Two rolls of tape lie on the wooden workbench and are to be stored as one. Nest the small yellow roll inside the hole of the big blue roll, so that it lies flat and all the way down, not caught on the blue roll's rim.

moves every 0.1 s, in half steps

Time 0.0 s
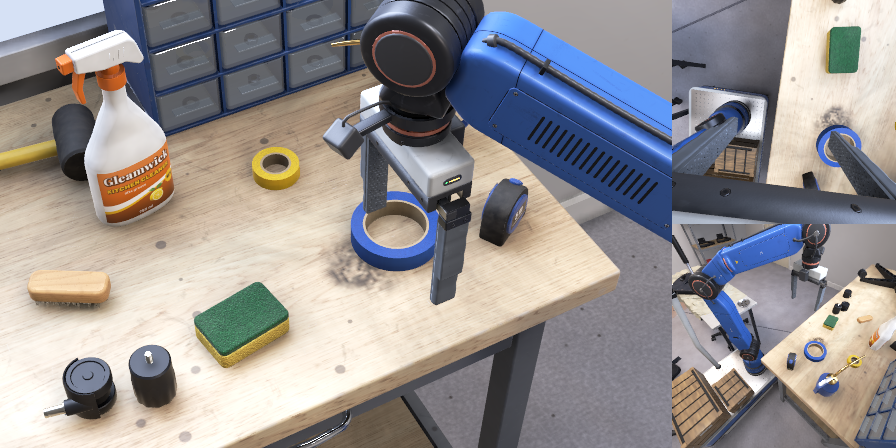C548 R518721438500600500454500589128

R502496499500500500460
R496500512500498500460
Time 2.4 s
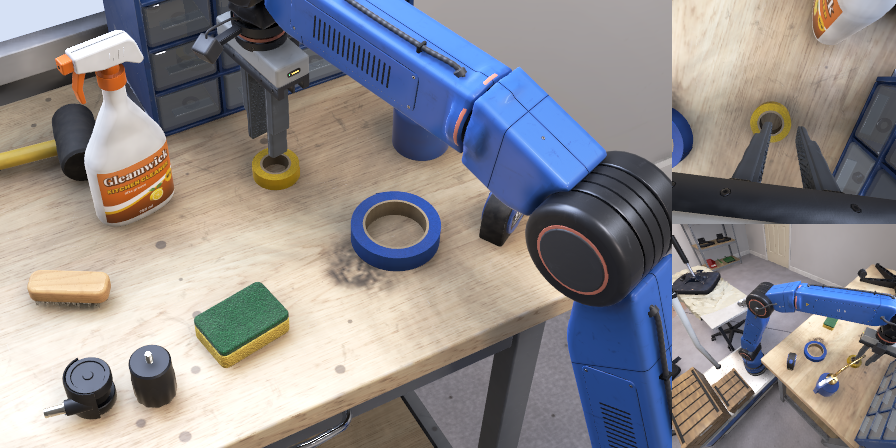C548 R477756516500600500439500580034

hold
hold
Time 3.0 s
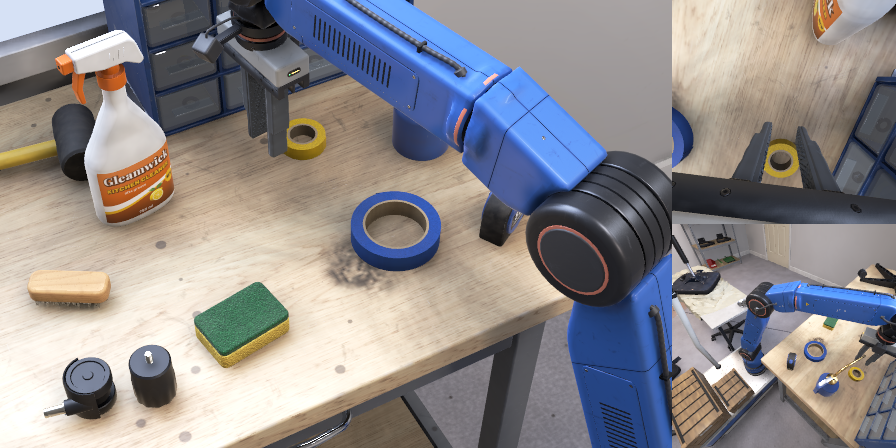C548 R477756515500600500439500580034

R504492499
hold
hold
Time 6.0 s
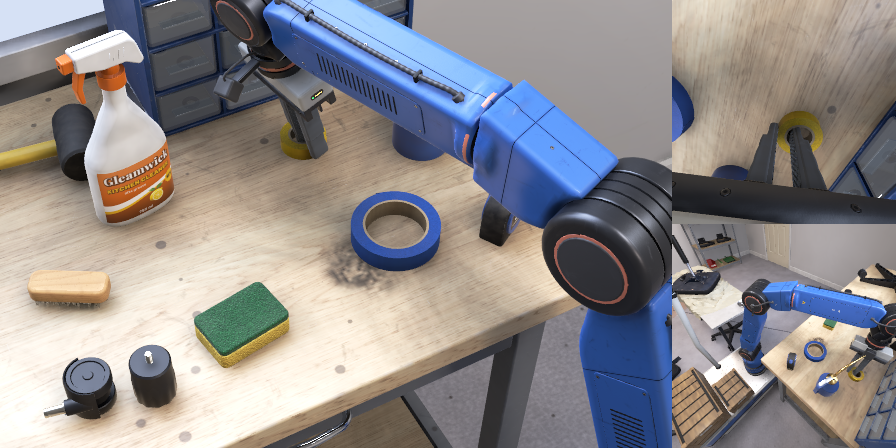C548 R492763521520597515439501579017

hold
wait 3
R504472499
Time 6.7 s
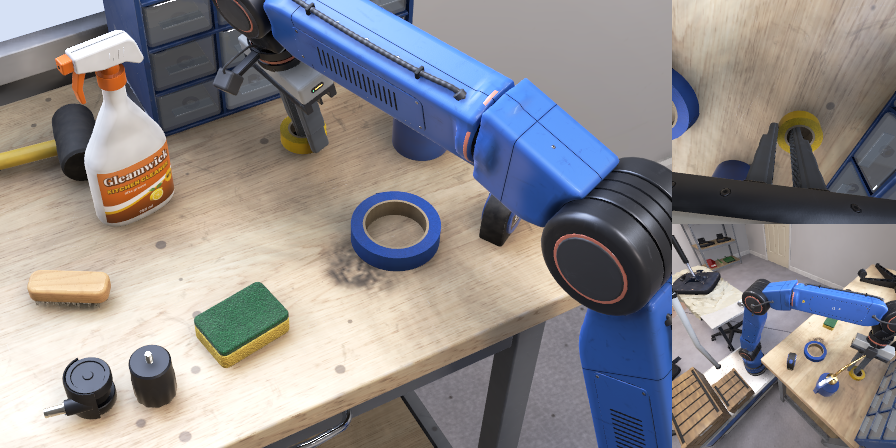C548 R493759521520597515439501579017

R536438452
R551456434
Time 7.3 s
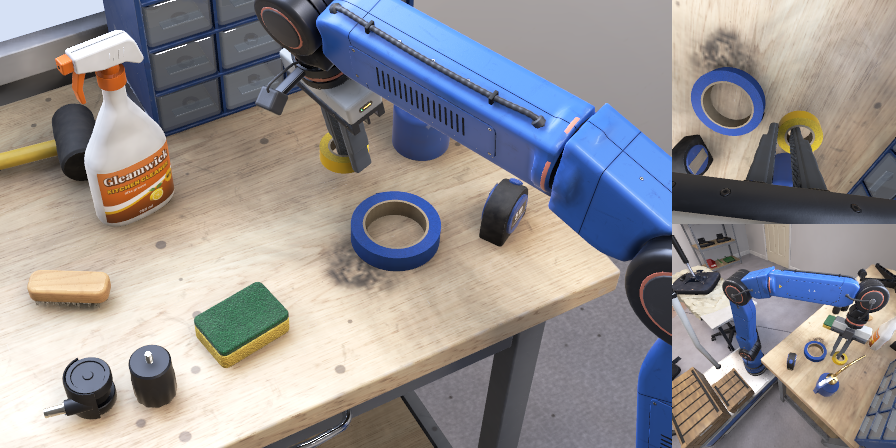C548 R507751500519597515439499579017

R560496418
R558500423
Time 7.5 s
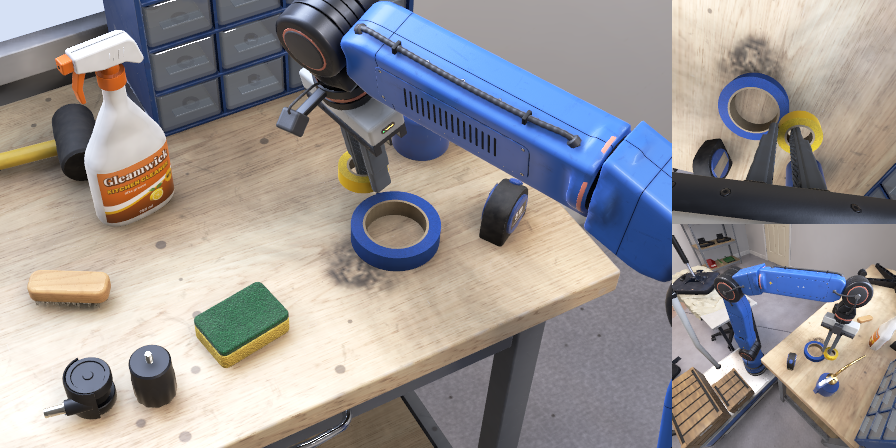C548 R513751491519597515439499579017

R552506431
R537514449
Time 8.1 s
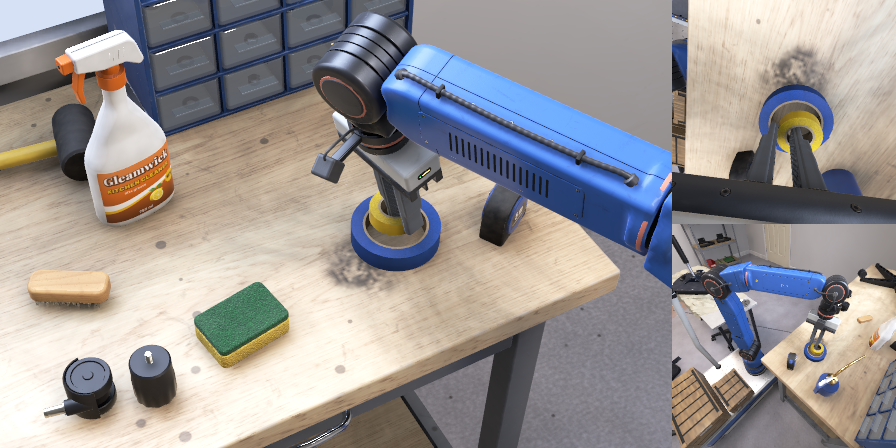C548 R521755480519597515439500579017

hold
R503498501
R503502501
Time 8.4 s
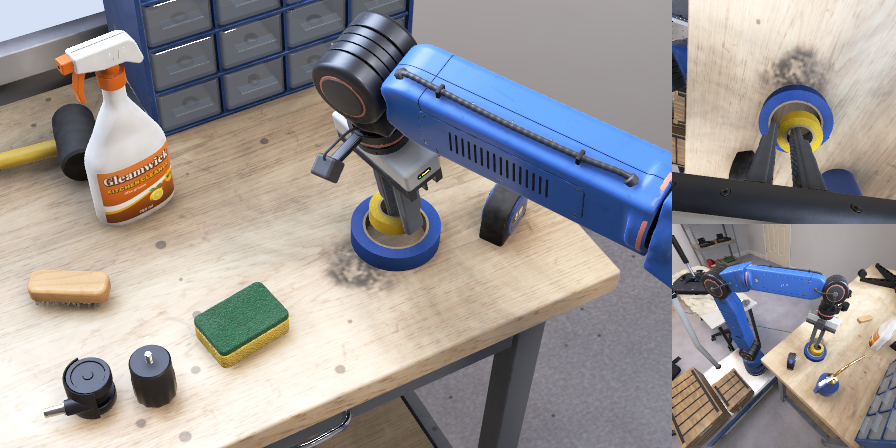C548 R521755480519597515439500579017

R503506501
R502506499
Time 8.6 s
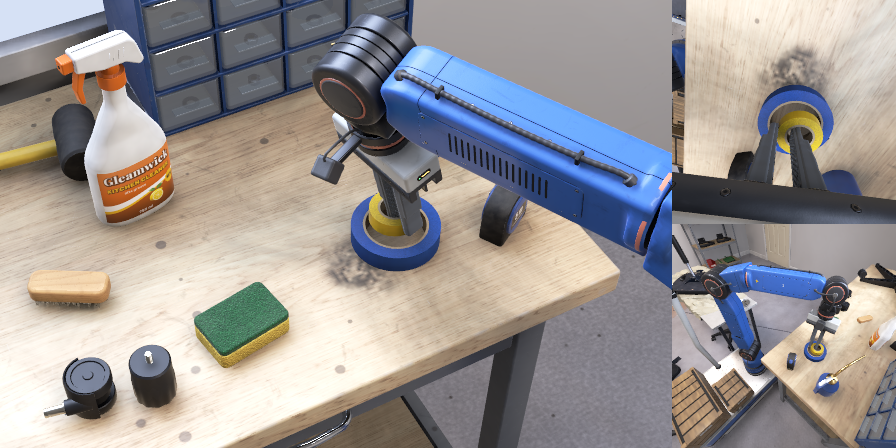C548 R521756480519597515439500579017

R502506499
R501506502
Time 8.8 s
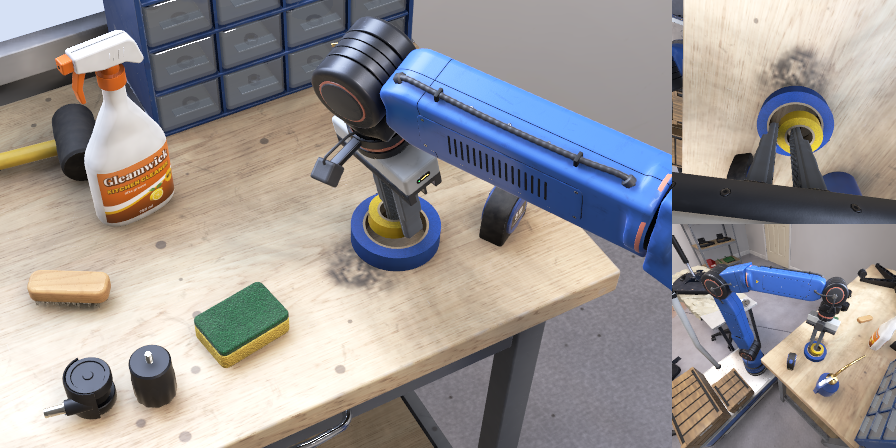C548 R521757480519597515439500579017

R501506502
R501508502
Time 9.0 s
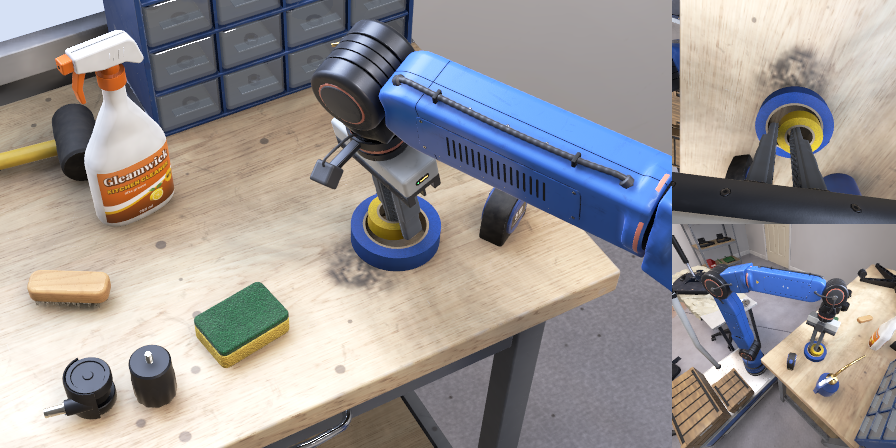C548 R521758481519597515439500579017

R502508499
R502508499
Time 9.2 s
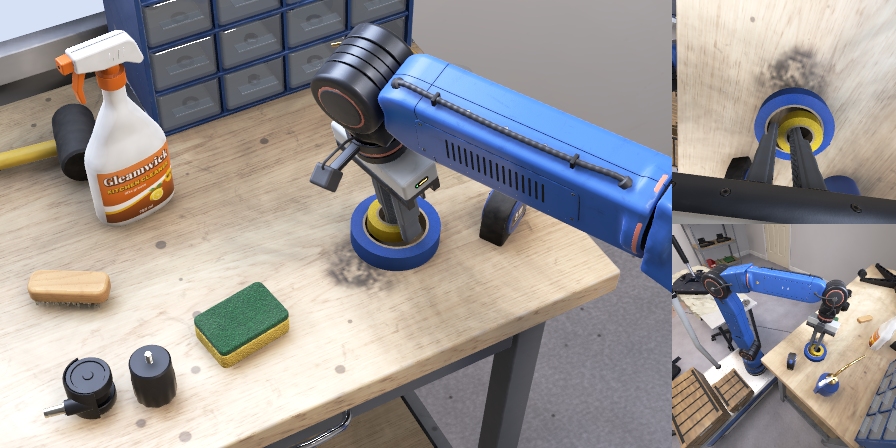C548 R521759481519597515439500579017

R504506499
R504508499
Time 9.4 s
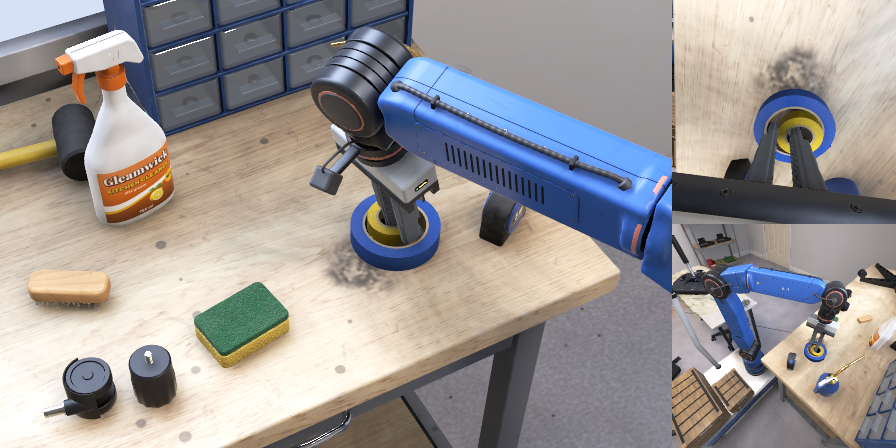C548 R521760481519597515439500579017

R504508499
R502508499
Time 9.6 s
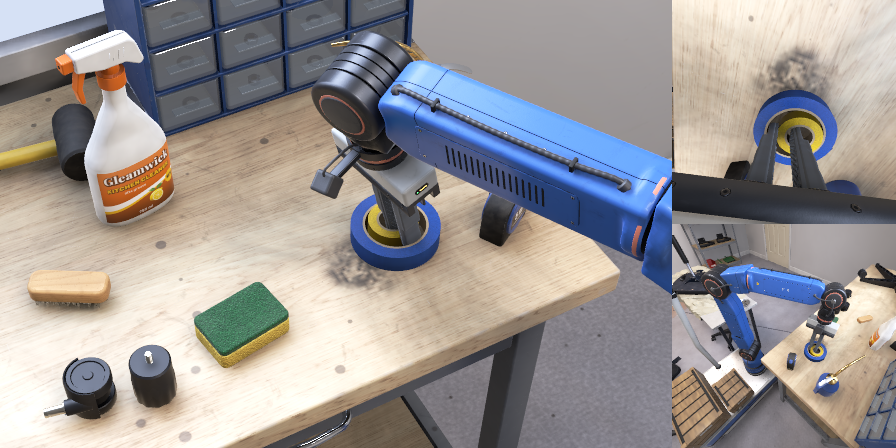C548 R521762481519597515439500579017

R502506499
R502508499
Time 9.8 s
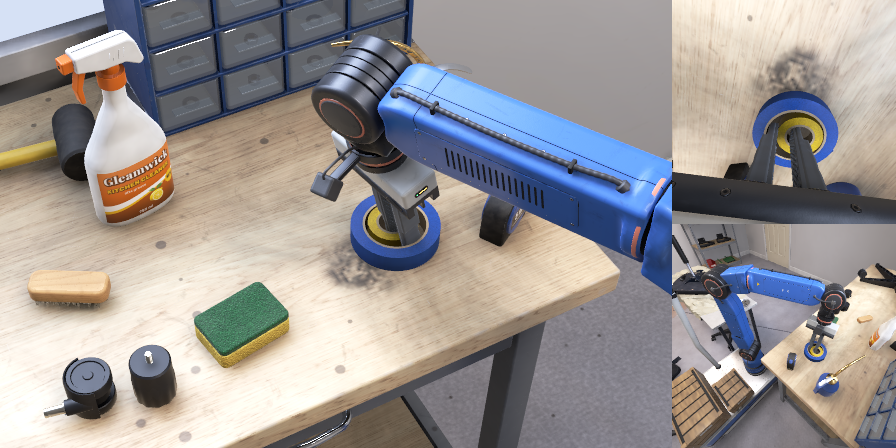C548 R521763481519597515439500579017

R504508499
R502496499
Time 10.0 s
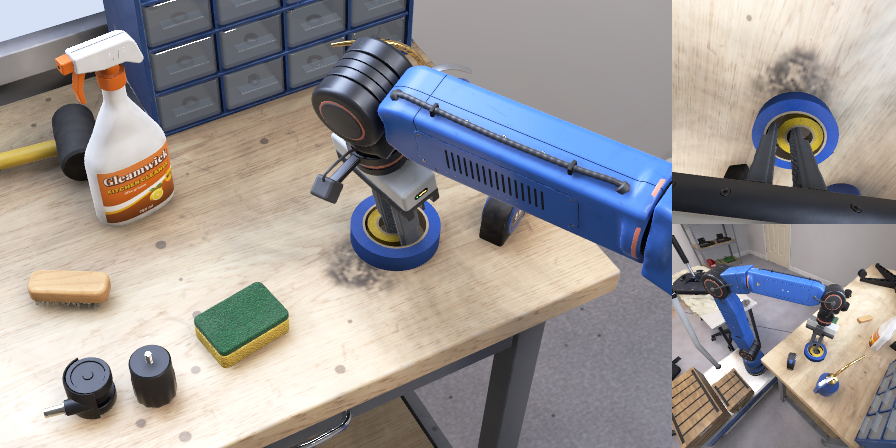C548 R521763481519597515439500579017

hold
hold
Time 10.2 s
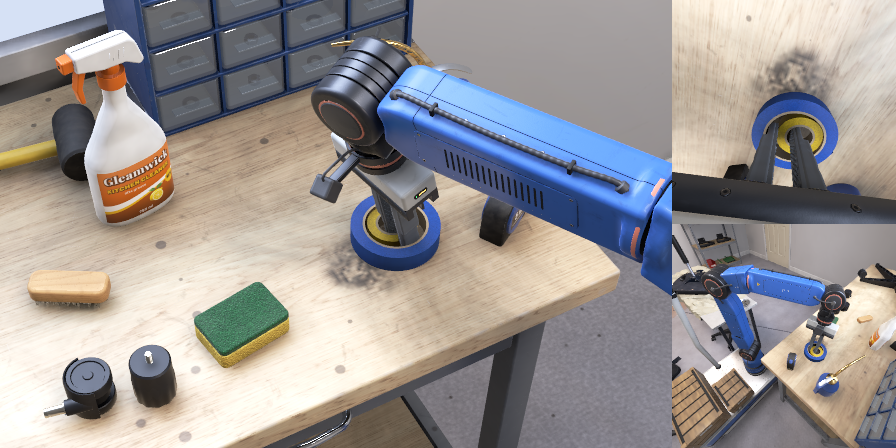C548 R521763481519597515439500579017

R504496499
hold
hold
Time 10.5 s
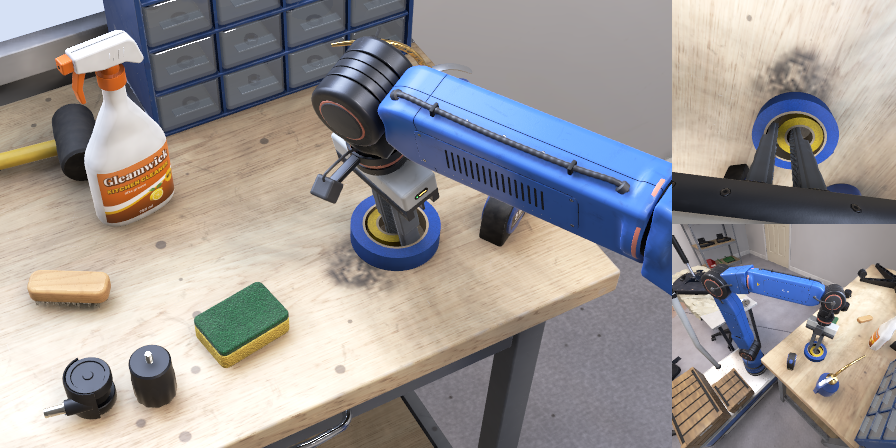C548 R521763481519597515439500579017

R502496499500500500510
R502496499500500500504
hold
R504484499
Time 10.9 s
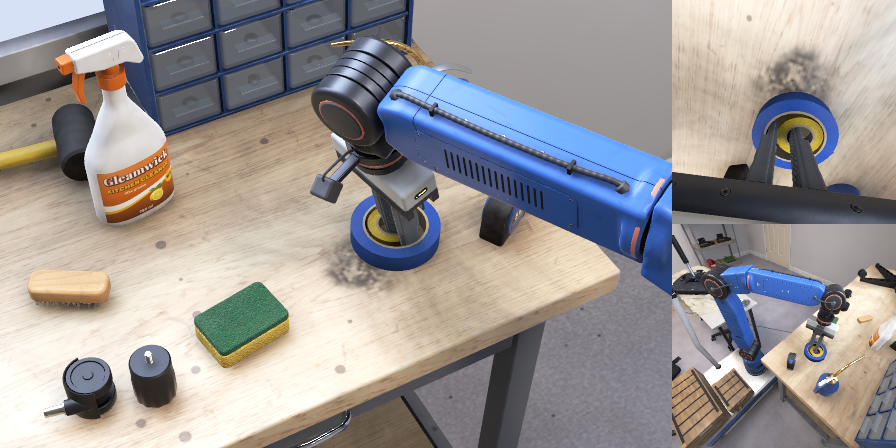C548 R521763481519597515439500579018

R504464499
R502440499
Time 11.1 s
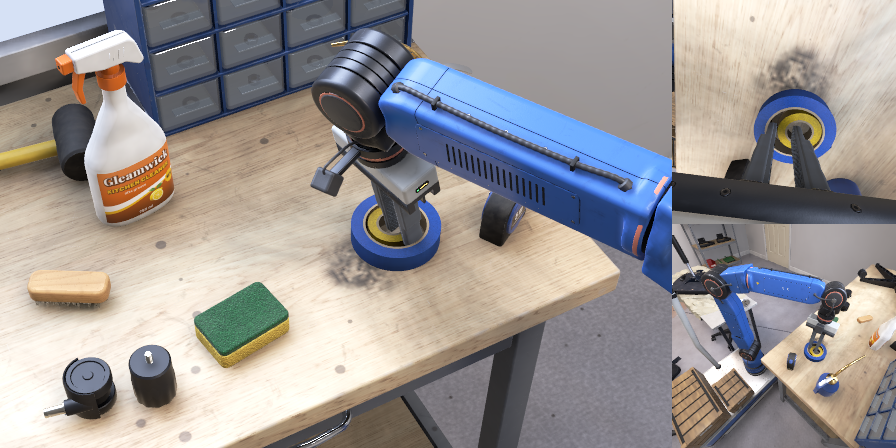C548 R521759480519597515439500579021

R502422499500500500540
R502414499500500500540
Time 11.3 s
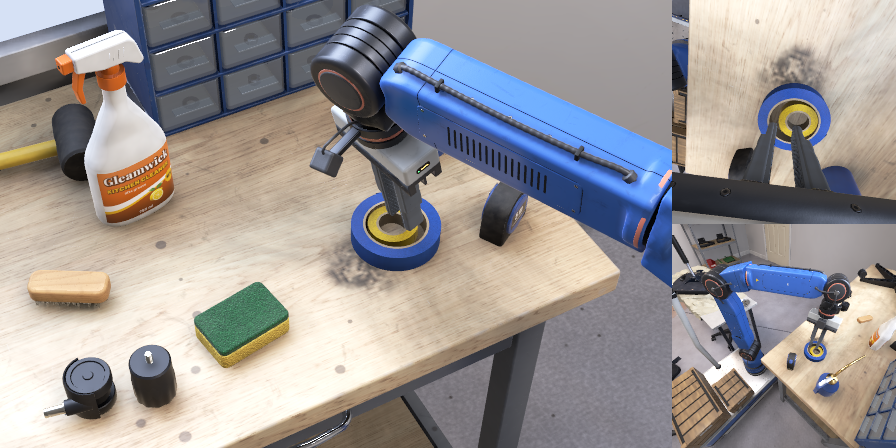C548 R521751480519597515439500579021

R503418501500500500540
R503432501500500500540
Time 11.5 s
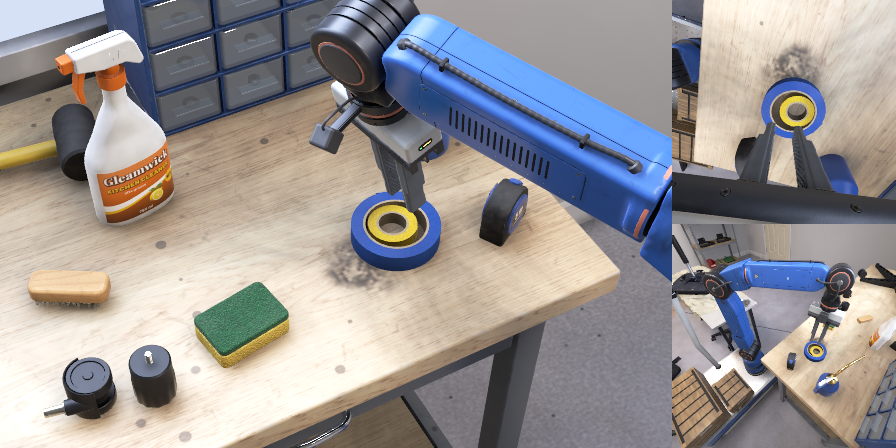C548 R521743481519597515439500579041

R502450499500500500540
R504470499500500500540
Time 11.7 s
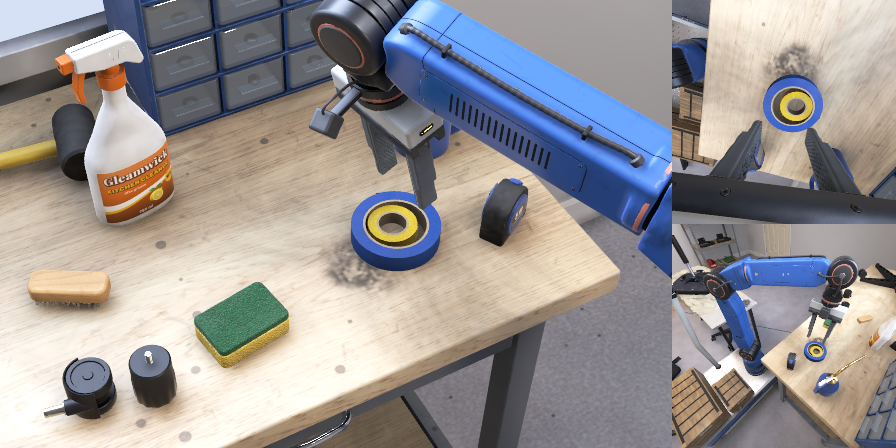C548 R521739480519597515439500579075

R504486499500500500540
R502496499500500500538
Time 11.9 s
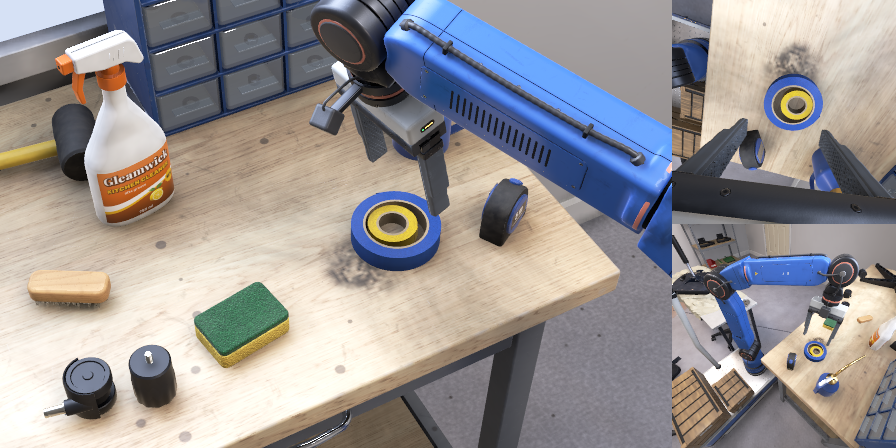C548 R521738480519597515439500579115

R502498499
hold
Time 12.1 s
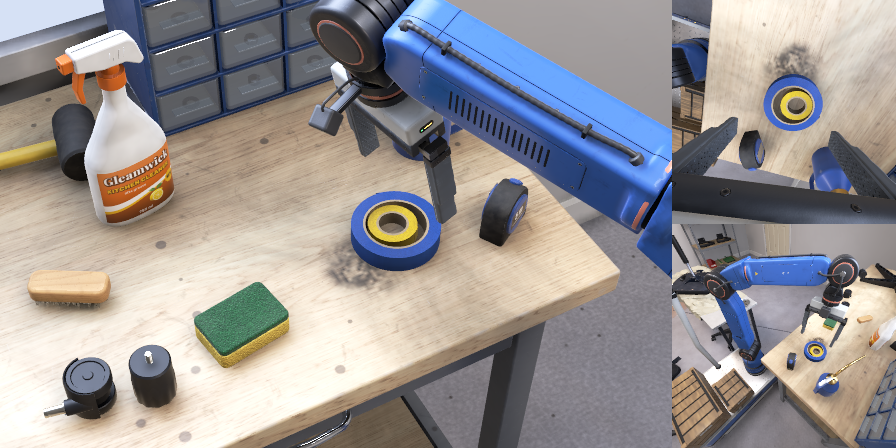C548 R521738481519597515439500579128

hold
hold
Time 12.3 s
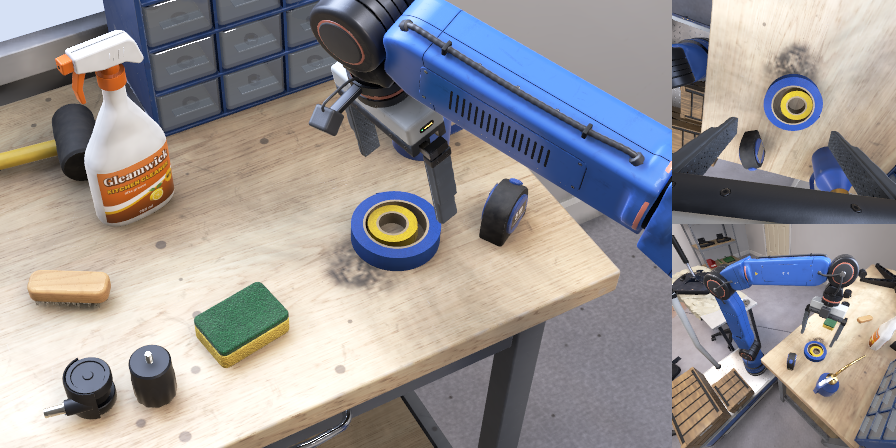C548 R521738481519597515439500579128

hold
hold
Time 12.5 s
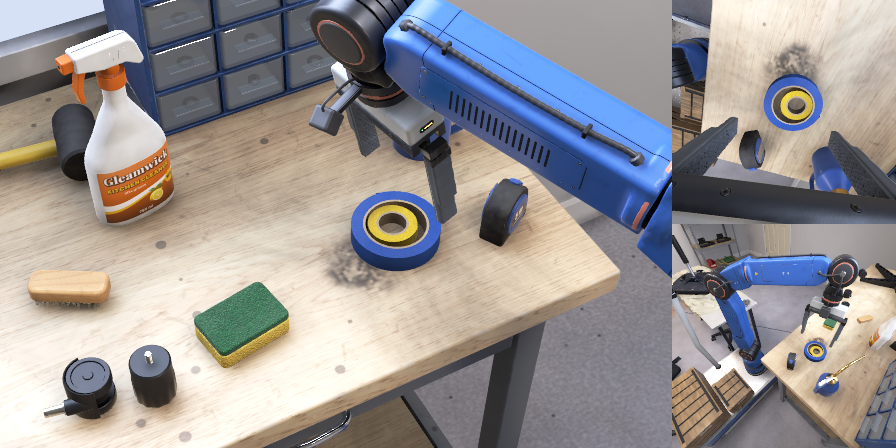C548 R521738481519597515439500579128

hold
hold
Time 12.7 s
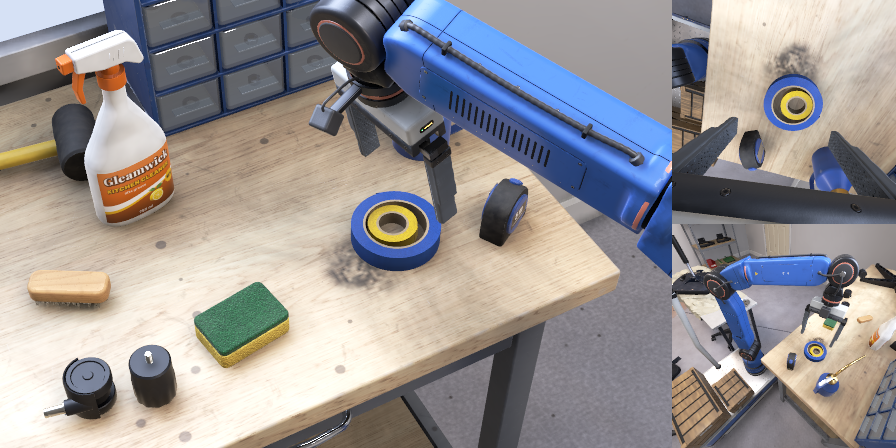C548 R521738481519597515439500579128

done
